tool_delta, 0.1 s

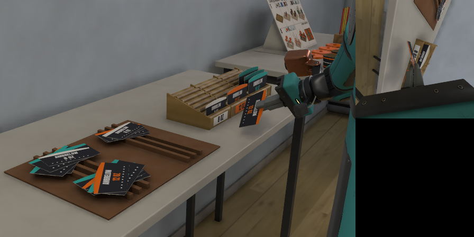R 229 357 1084, -74 47 49, -62 -76 -20, 0. Camera 430, 1 34 94, 100 -2 0

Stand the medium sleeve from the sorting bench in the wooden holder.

R468515507518515456500
